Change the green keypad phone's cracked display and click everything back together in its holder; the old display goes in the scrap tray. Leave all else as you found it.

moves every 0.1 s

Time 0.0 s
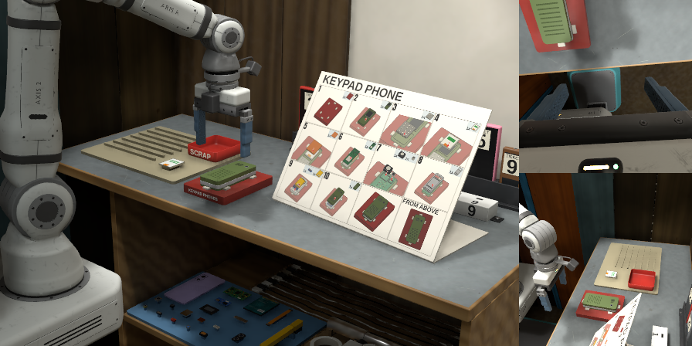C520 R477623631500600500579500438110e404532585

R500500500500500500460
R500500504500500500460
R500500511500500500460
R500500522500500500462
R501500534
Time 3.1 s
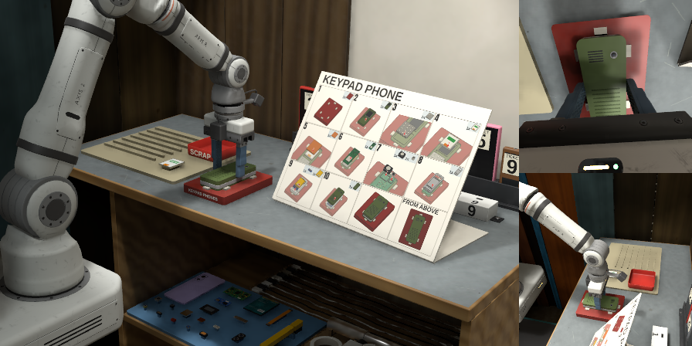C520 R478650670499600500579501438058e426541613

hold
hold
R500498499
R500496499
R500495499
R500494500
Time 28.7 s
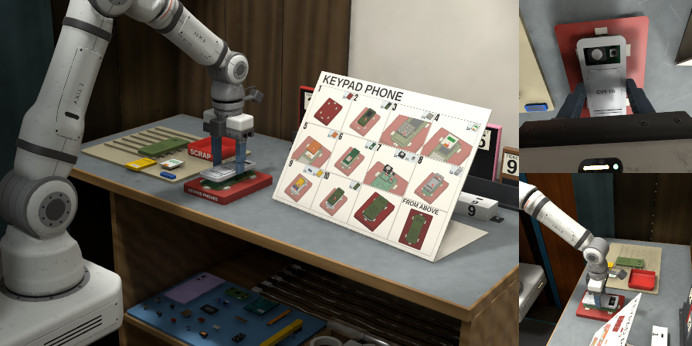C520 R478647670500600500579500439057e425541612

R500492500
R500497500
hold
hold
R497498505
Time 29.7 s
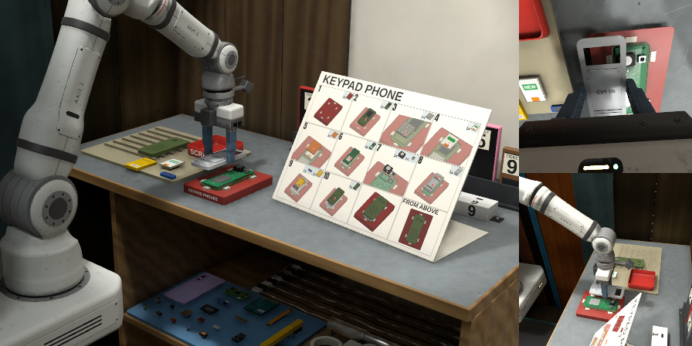C520 R471645682500600500579500438057e423542617

R474500544500501500500
R474500544
R474500544
R474500544
R474500544
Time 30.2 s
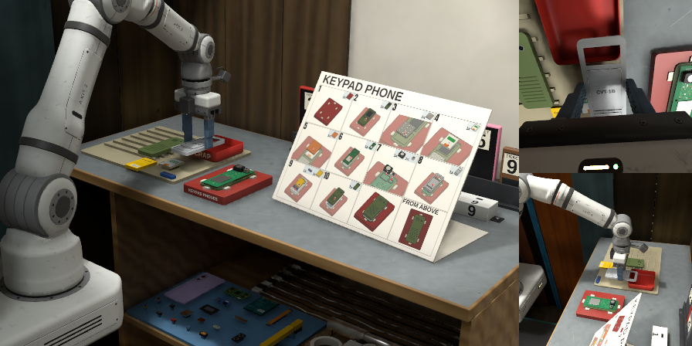C520 R457645706500600499578499438057e420548630

R474500544
R474500544
R474501544
R474501544
R474500544
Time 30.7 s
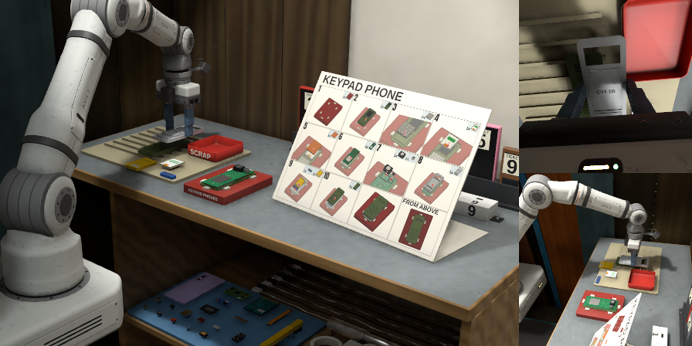C520 R442645729500600499578499438057e416558646

R474501544
R475503542
R479508536
R483512528
R490514516
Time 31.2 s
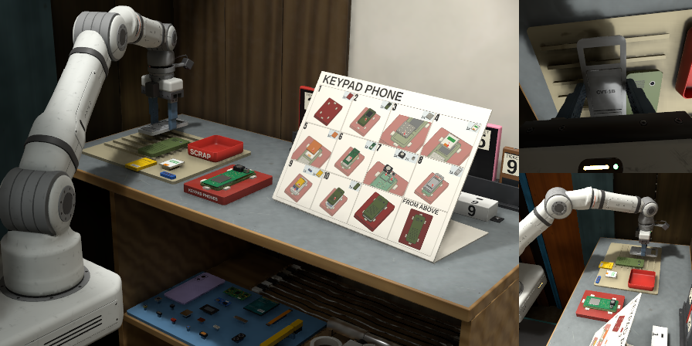C520 R430648750500600499578499438057e412574661

R496512507
R500507501
R500502500
hold
hold
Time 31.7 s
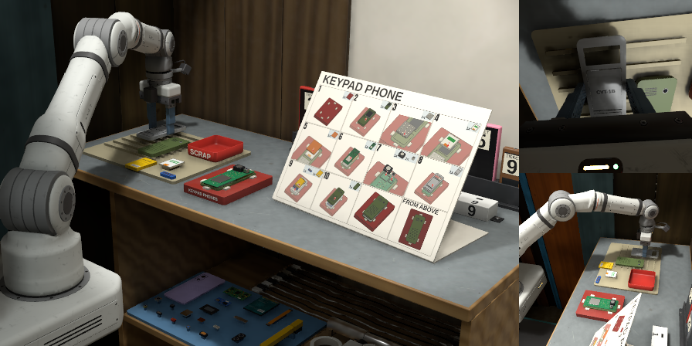C520 R429651752500600500578500438057e412576663

R500503499
R500507499
R500507500
R500505500
R500503500
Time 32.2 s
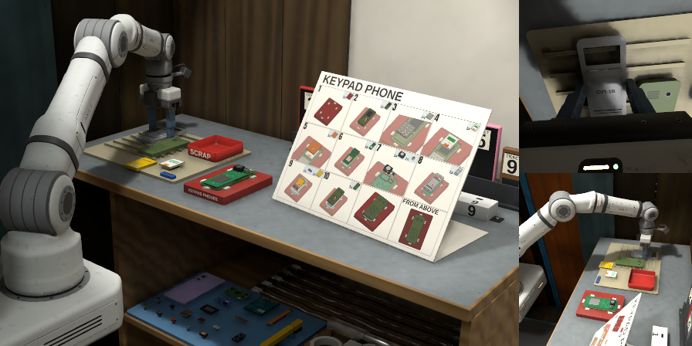C520 R429654752500600500578500438057e412576663

R500502500500501500510
R500501500500501500509
hold
hold
hold
hold
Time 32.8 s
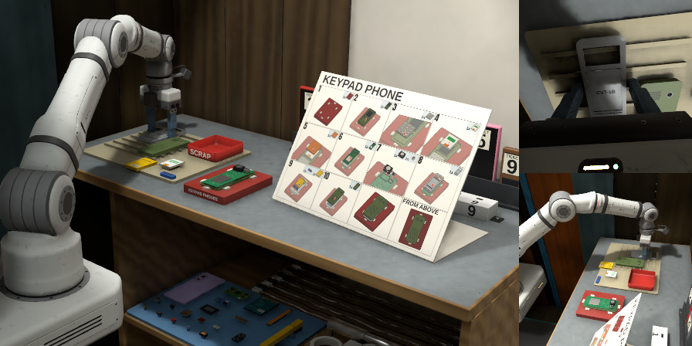C520 R429654752500600500578500437066e412577663

R500494500
R500487498
R504479493
R510476485500500500492
R518480472
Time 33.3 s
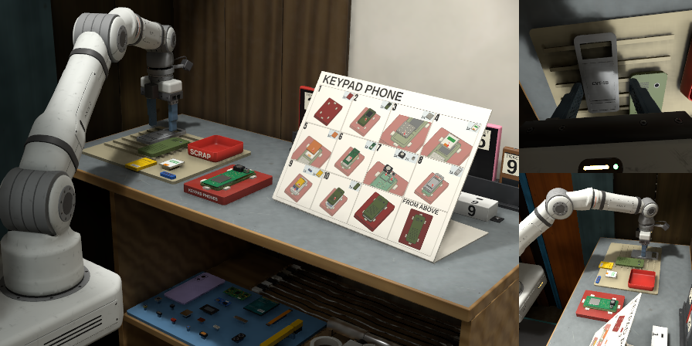C520 R431647748500600500578500437066e413572659

R524487461
R527493456500499500500
R527497456
R527499456
R528500455
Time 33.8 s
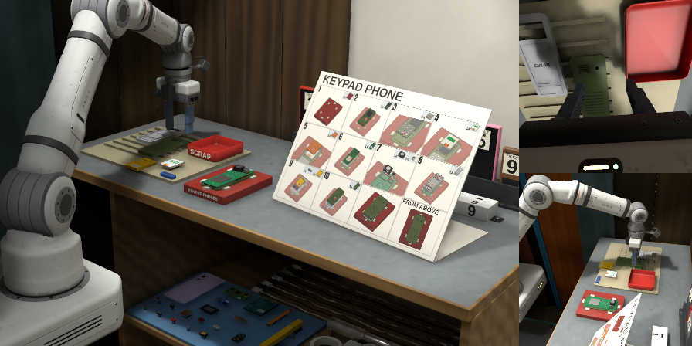C520 R445644726500600500578500438058e417556643

R528500455
R528499456
R527499456
R527499455
R528499455
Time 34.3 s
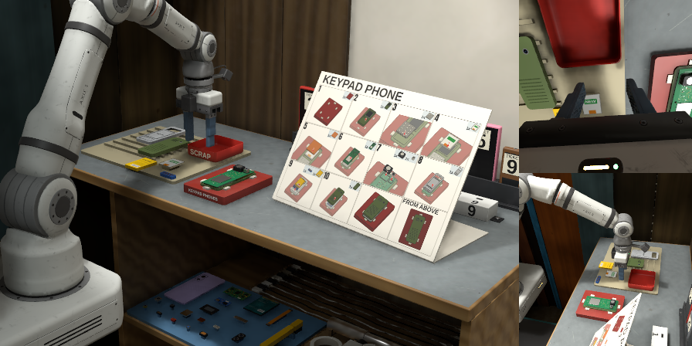C520 R460644702500600500578500438058e421547628

R528499455
R527500456
R526500457
R524499462
R521499468
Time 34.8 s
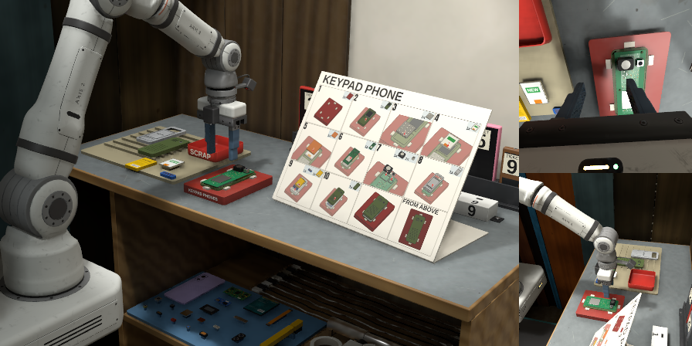C520 R475644679500600500578500438058e424542615

R514500476
R509500485
R504500493
hold
R500499500500499500500
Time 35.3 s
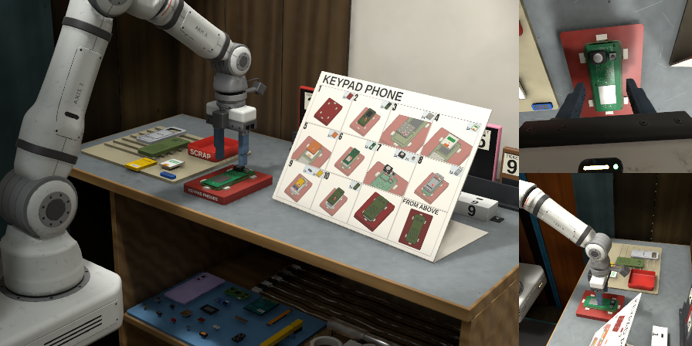C520 R479644672500600500578500438058e425541612

hold
R500500500500500500500
R500501500
R500508500
R500514500
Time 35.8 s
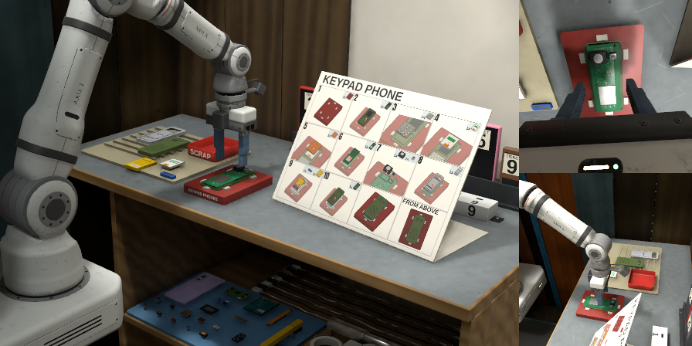C520 R479645672500600500579500438058e425541612

R500517500
R500515500
R500511500
R500507500
R500504500
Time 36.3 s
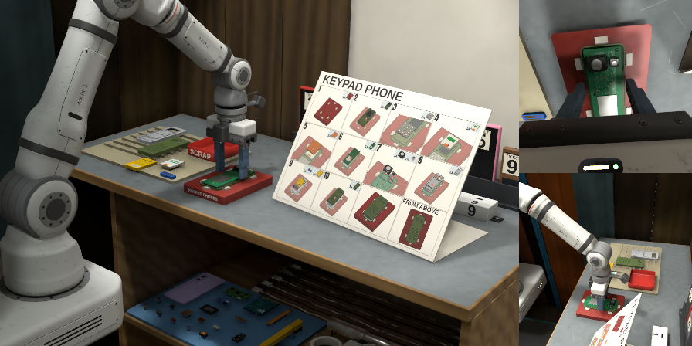C520 R479652672500600500579500438058e428543615

hold
hold
R500500499500500500484
hold
hold
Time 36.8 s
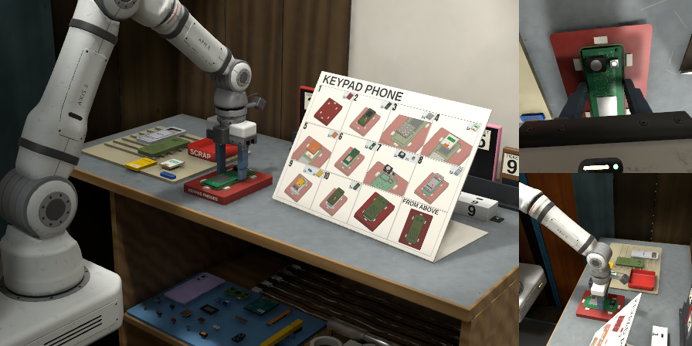C520 R479652672500600500579500438048e428543615

hold
hold
R500499500500500500494
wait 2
R500500500
R500499500
R500494500
R498488502
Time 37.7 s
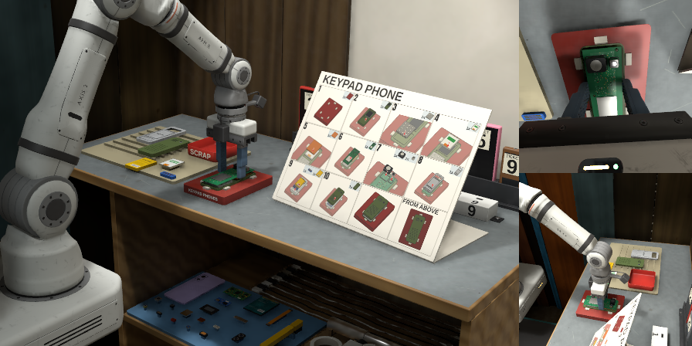C520 R479651672500600500579500438047e427543615

R491483509
R482482517
R473487526
R466494533
R462499537
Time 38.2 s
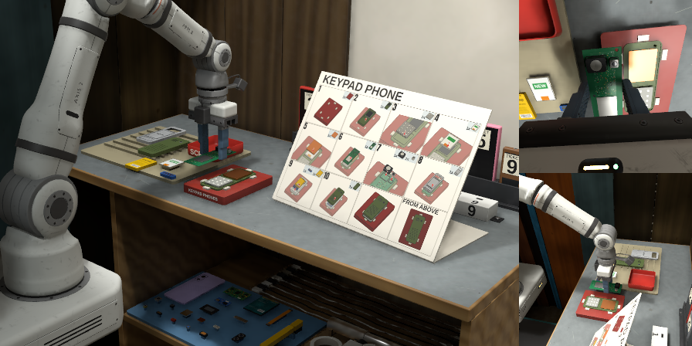C520 R466644684500600500579499438047e422541617

R461500537
R462500537
R462500537
R462500537
R462500537
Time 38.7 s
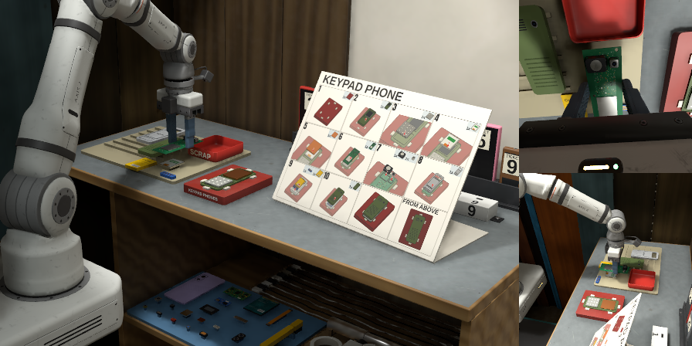C520 R446644704500600500579500438047e416545627

R462500537
R462500537
R462500537500501500500
R462500537
R462500537
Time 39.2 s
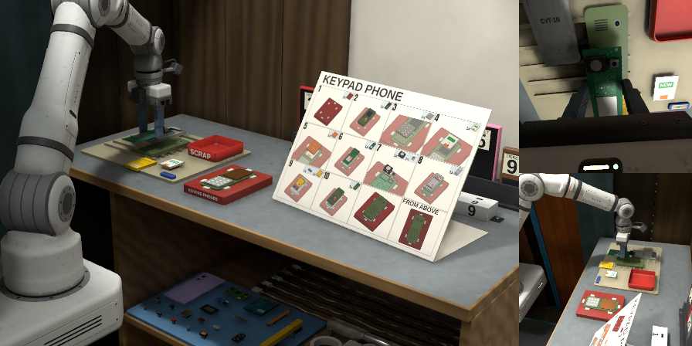C520 R425644724501600499578499437047e409551639

R462500537
R462502537
R463505535
R469510530
R477515523
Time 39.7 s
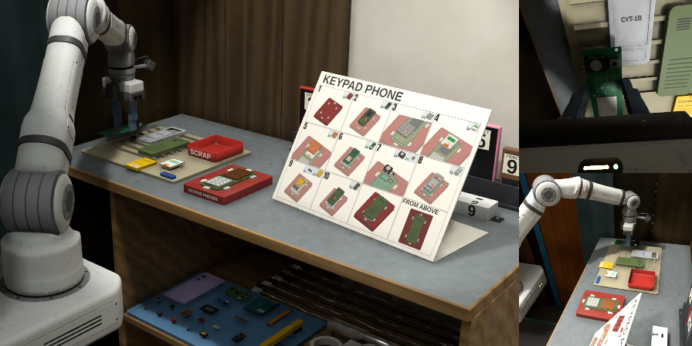C520 R407647741501600499578499437047e401562653

R487516513
R494514505
R498507501
hold
hold
hold
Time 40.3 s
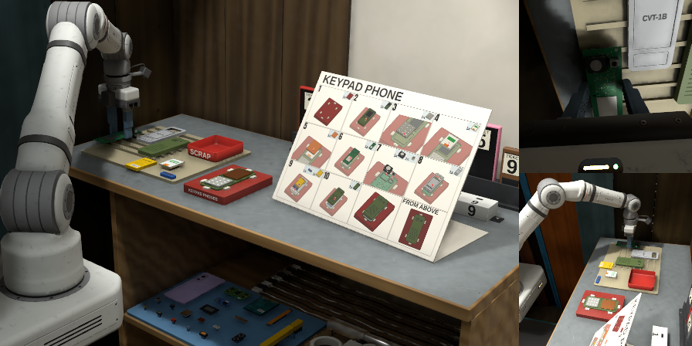C520 R403652745500600500578500437047e399567657

hold
R501504500
R501507500
R500507500
R500505500
R500503499
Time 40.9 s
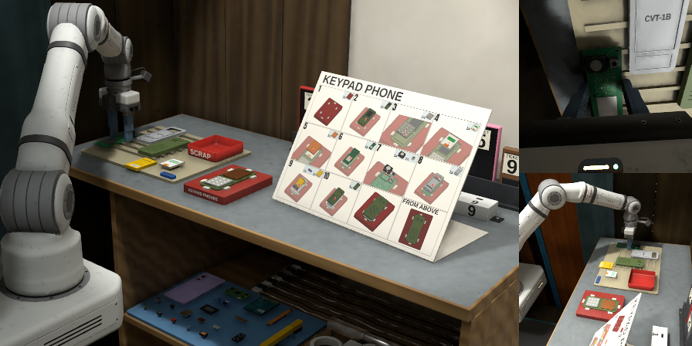C520 R404655745500600500578500437047e400567658

R500502500500501500510
R500501500500501500509
R500501500500500500500
hold
hold
hold
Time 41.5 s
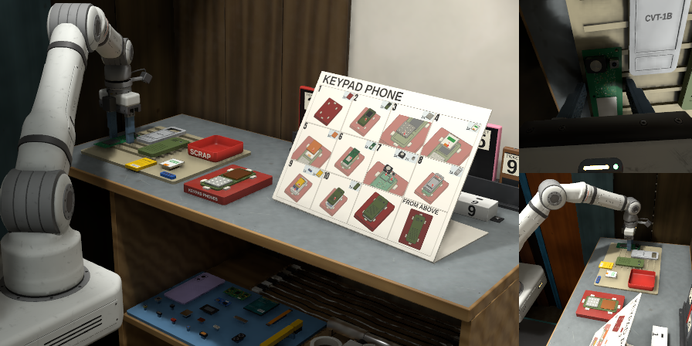C520 R404656745500600500578500437056e400568658

hold
hold
R500494500
R501487499
R505478495
R512474489500500500497
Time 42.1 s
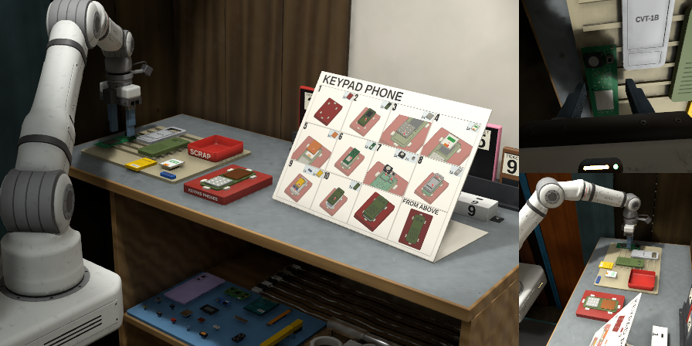C520 R405649743500600500578500437056e400565656

R523478479
R533486470
R539492466
R539496465
R539499466500499500500
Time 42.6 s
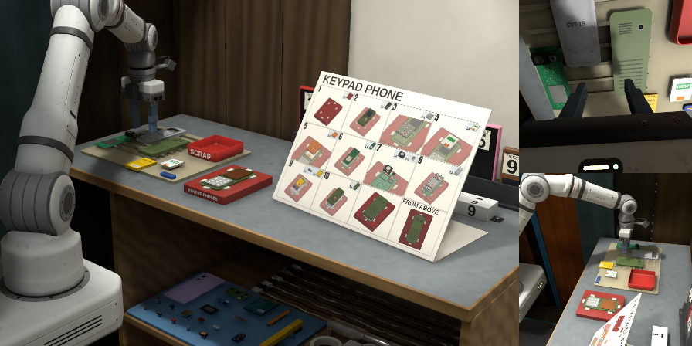C520 R422644729500600500578500437053e407554643

R539500465
R540500465
R539499465
R539499466
R539499466
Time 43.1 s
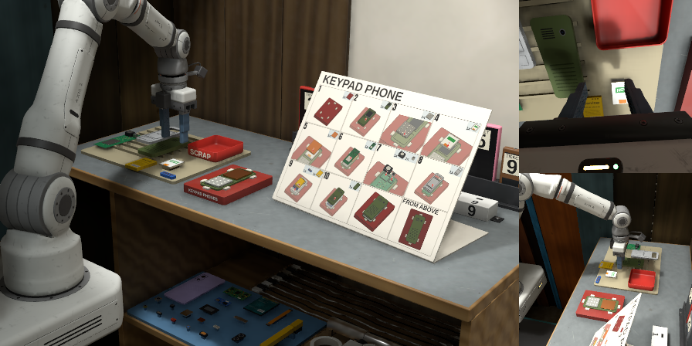C520 R445644709500600501578501438053e415547631

R539500465
R539500465
R539499466
R539499466
R539500465
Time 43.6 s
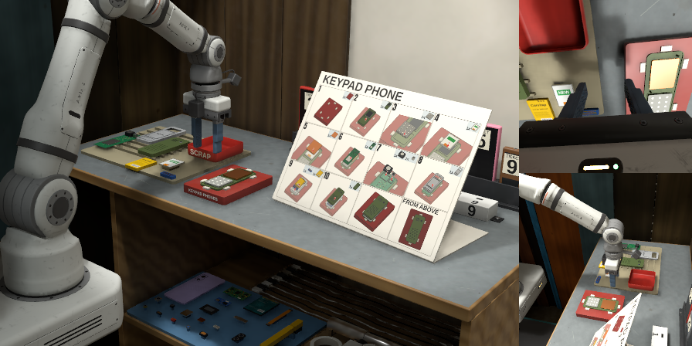C520 R466644690500600500578500438053e421544622

R538500466
R534499470500499500500
R528500475
R520500482
R513500488499500499500
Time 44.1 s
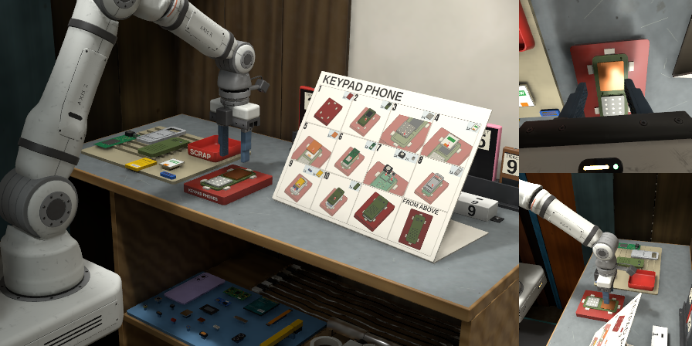C520 R481644677499600501579501438053e427543616

R507500494
hold
hold
hold
R500509500
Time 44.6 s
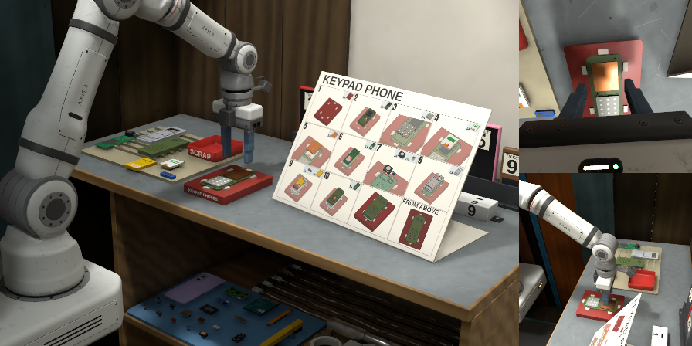C520 R483644676500600500579500438053e428543615

R500518500
R500519500
R500515500
R499511499
R500507499
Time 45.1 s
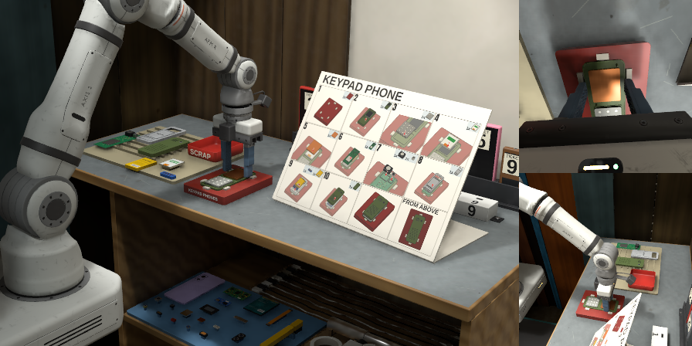C520 R483653676500600500579500438053e430545618

R500503500
R500501500
R500501500
R500501500500500500485
hold
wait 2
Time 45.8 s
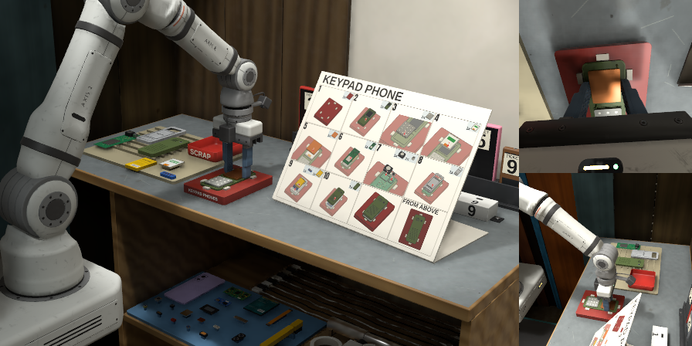C520 R483653676500600500579500438043e430545618

hold
hold
R500501500500500500494
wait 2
R500495500
R498488501
R490482505
R480480510
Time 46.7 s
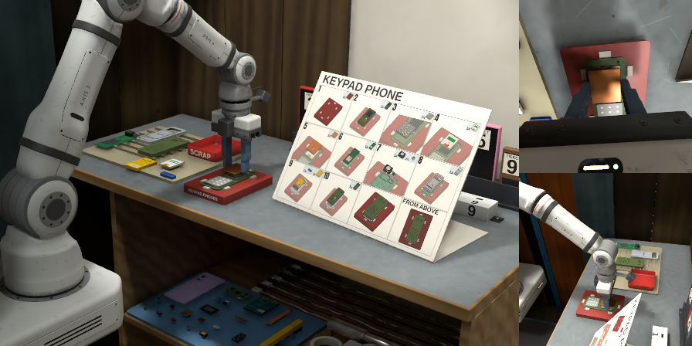C520 R481649677500600500579500439043e428544617

R468485517
R458493522
R454498524
R454499524500501501500
R453500523
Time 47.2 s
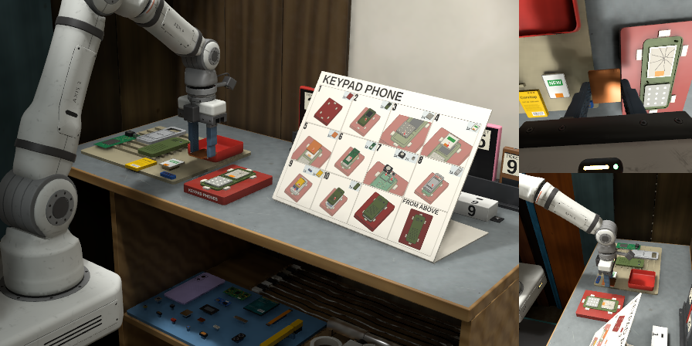C520 R460644688500600500579500438043e419541618

R453500524
R453500524
R454500524
R454500524
R453500524
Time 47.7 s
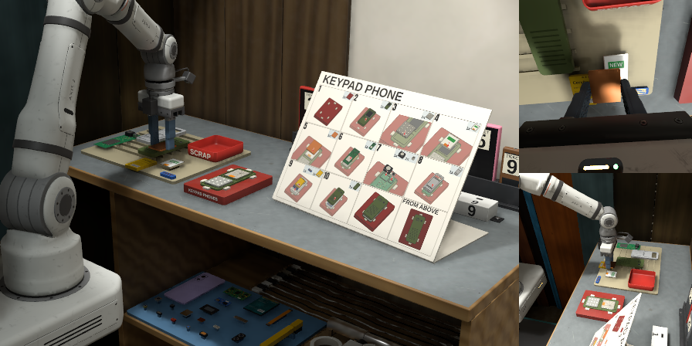C520 R434645700500600500578500438043e410542623

R453503524500501500500
R455506522
R463513519
R473518514
R485518508
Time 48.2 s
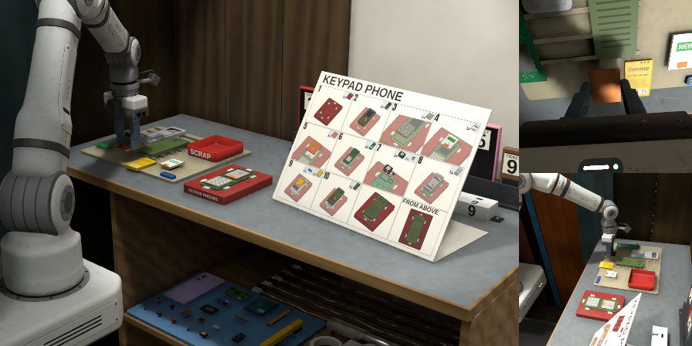C520 R413650711500600499578499437043e403546632

R494514503
R499508500
hold
hold
hold
R500503500
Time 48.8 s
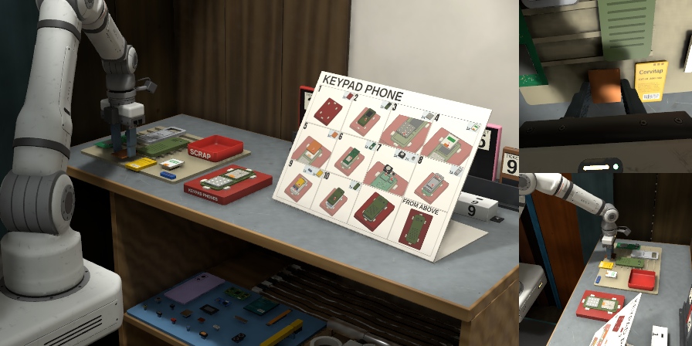C520 R412654712500600500578500437043e402547634

R500507500
R500507500
R500505499
R500503499
R500502500500500500510
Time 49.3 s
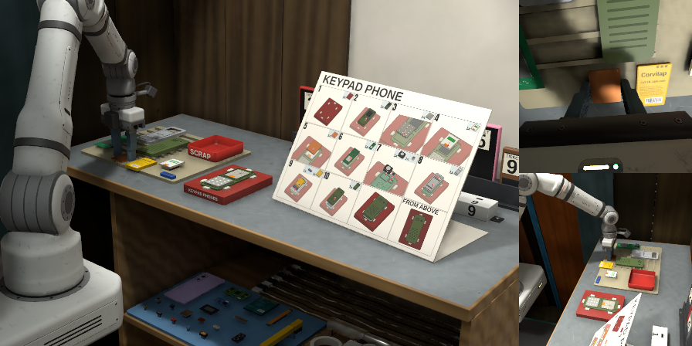C520 R412657712500600500578500437043e403548635

R500501500501500500509
hold
hold
hold
hold
R500494500
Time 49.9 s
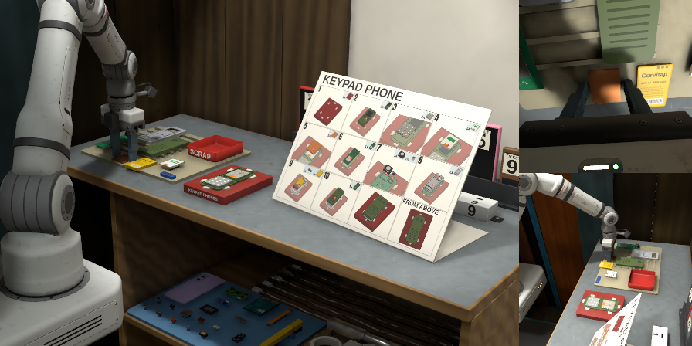C520 R412657712500600501578500437052e403548635

R501487500
R506478497
R513474493
R525476487
R537482481
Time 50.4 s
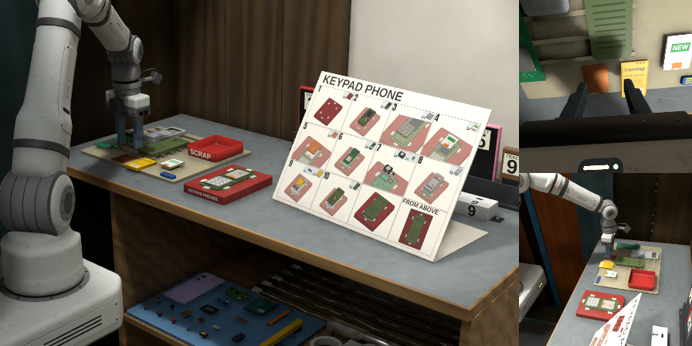C520 R417646709500600501578501437052e404544629

R544490477499499500500
R546496477
R546499477
R546499476
R545499476
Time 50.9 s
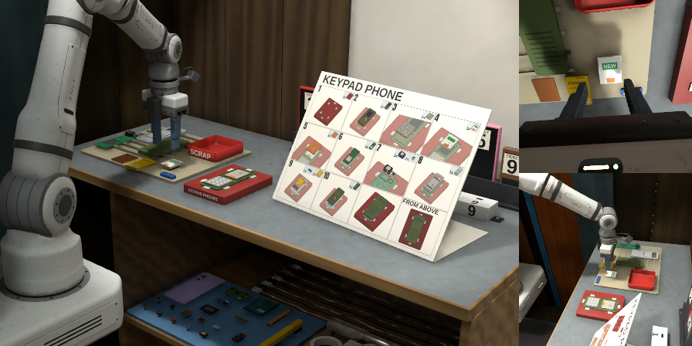C520 R442644696499600500578500438052e412541621

R545500477
R546500476
R546500476
R545500477
R544500477
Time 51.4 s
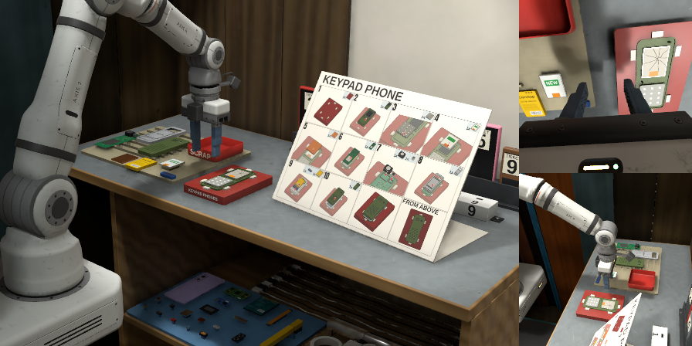C520 R466644684500600500578500438052e421541617

R539500479
R533500483
R523500488
R515500492
R507500497
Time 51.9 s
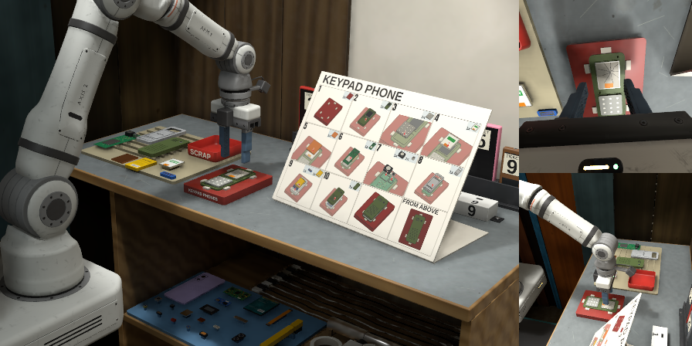C520 R482644676500600500578500438052e427543615

R503500499
hold
hold
R499509500500499500500
R499517500
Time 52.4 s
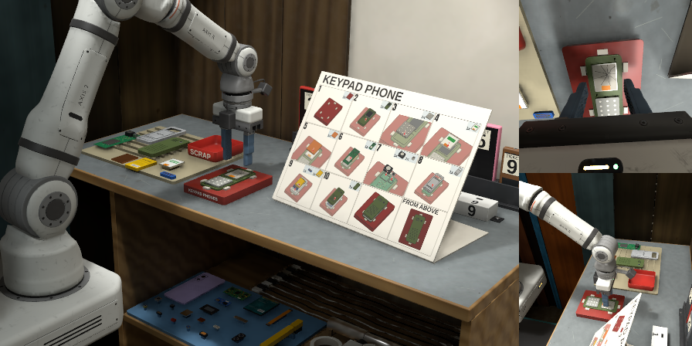C520 R483646676500600500579500439052e428543616

R500519500
R500515500
R499511500
R499507500
R500504500
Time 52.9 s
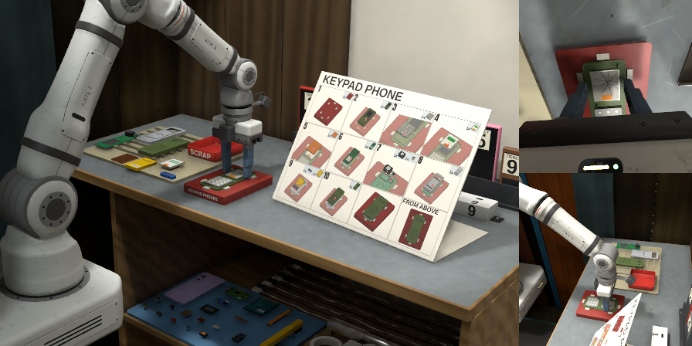C520 R482653676500600500579500439052e430545618

hold
hold
R500501500500500500483
hold
hold
hold
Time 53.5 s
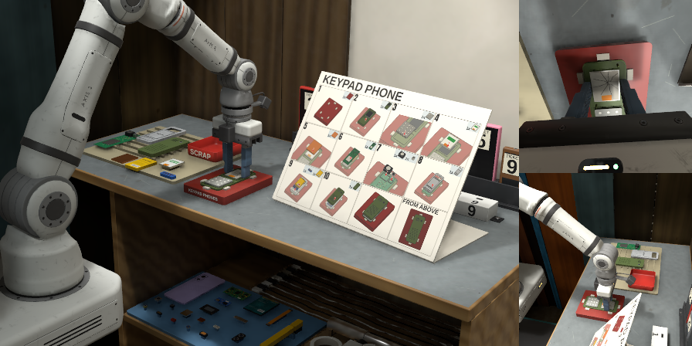C520 R482653676500600500579500439040e430545618

hold
R500501500
hold
R500501500500500500493
R500501500500500500504
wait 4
R500495500
R500488502
R497481511
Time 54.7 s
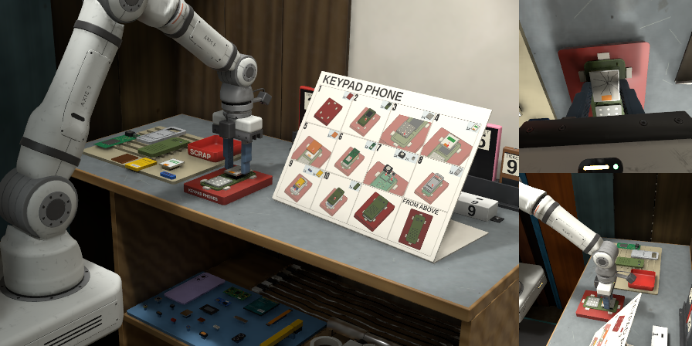C520 R482651676500600500579500439039e430544617

R492480523
R488486536
R484494546500501500500
R483499551
R483500551
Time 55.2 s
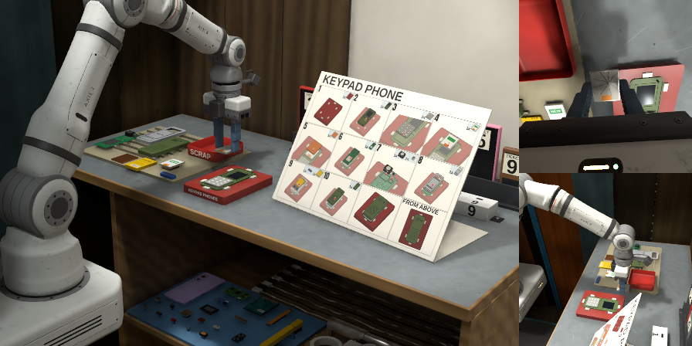C520 R476645696500600499578499438039e428548627

R483500550
R483500549
R485502545
R487504537
R491506525
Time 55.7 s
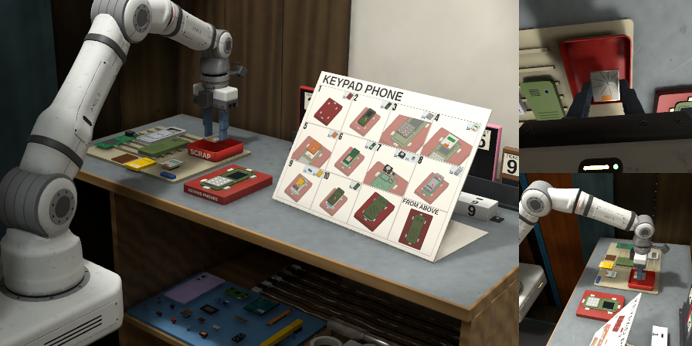C520 R467646722500600500578500438039e427559642

R495508513501501500500
R499506505
hold
hold
hold
R501504500
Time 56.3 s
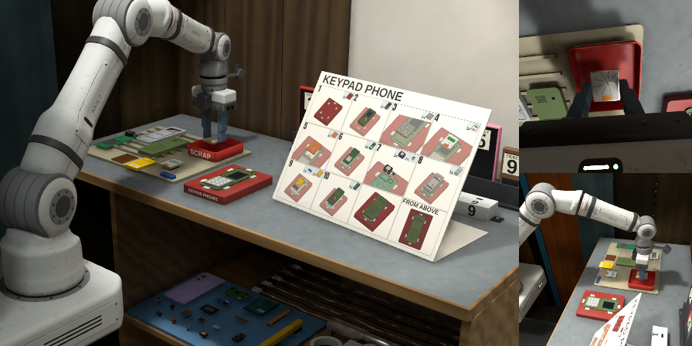C520 R466648724500600500578500437039e428561645

R502509499
R502515499
R501517500
R500513500
R500507500
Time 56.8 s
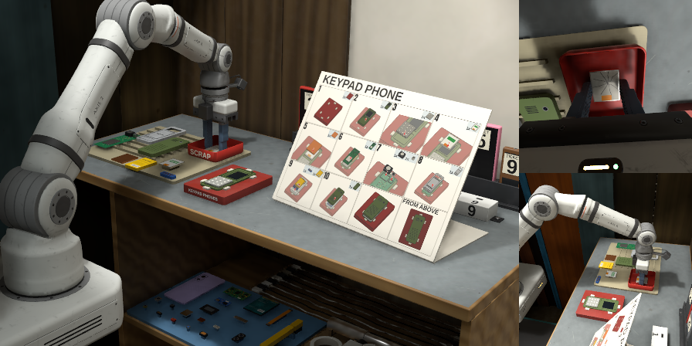C520 R467654724500600500578500437039e429563646

R500503499
R500502500500500500510
R500501500500500500506
hold
hold
